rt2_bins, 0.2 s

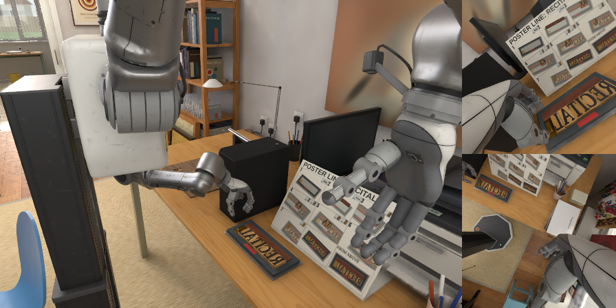R 278 -504 527, -79 1 -61, 61 0 -79, 104, tips 9 -10 133, 25 112 135, 7 113 135, -11 113 131. L 395 103 126, 0 0 -100, -98 -20 0, 42, tips 14 -22 134, 26 -80 135, 7 -80 136, -11 -43 71. Base. Camera 30 -735 750, 34 85 -40, 93 -37 0

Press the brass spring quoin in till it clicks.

0 128 128 128 128 128 128 0 128 128 128 128 128 128 128 128 128 128 128 128 118 116 143 128 128 128 152 128 128 128 128 128 128 128 128 128 128 128 128 128 128 128
